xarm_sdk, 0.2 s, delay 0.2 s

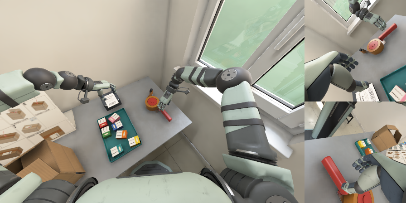R 494 -118 103, -1 0 -100, -67 74 0, 48, tips 13 9 104, 17 70 105, 4 70 105, -10 71 102. L 499 203 241, 5 -7 -100, -64 76 -8, 48, tips 12 -9 105, 18 -70 106, 3 -70 105, -11 -70 102. Base. Head -4 54. Camera 129 -4 669, 59 -4 -81, -7 -100 0
right.set_servo_cartesian([493.5, -117.8, 102.9, 179.9, -0.4, -137.8])
right.set_gripper_position(505)
right.move_thumb(12.8, 9.3, 104.4)
right.move_index(17.4, 69.6, 105.3)
right.move_middle(3.7, 70.0, 105.3)
right.move_ring(-10.4, 70.5, 102.1)
left.set_servo_cartesian([498.6, 202.7, 241.0, -175.4, -0.5, -139.8])
left.set_gripper_position(504)
left.move_thumb(12.5, -9.3, 104.8)
left.move_index(17.9, -69.6, 105.5)
left.move_middle(3.3, -69.8, 105.2)
left.move_ring(-10.6, -70.0, 101.9)
base.move(0.0, 0.0, 0.0)
head.move(-4.0, 53.5)

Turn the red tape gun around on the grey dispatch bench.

right.set_servo_cartesian([493.5, -117.3, 91.9, 179.9, -0.4, -137.9])
right.set_gripper_position(510)
right.move_thumb(12.9, 9.0, 104.4)
right.move_index(17.5, 70.0, 105.3)
right.move_middle(3.6, 70.0, 105.3)
right.move_ring(-10.5, 70.6, 102.1)
left.set_servo_cartesian([498.6, 202.6, 241.1, -175.4, -0.5, -139.8])
left.set_gripper_position(506)
left.move_thumb(12.6, -9.4, 104.8)
left.move_index(17.9, -69.1, 105.5)
left.move_middle(3.4, -69.2, 105.1)
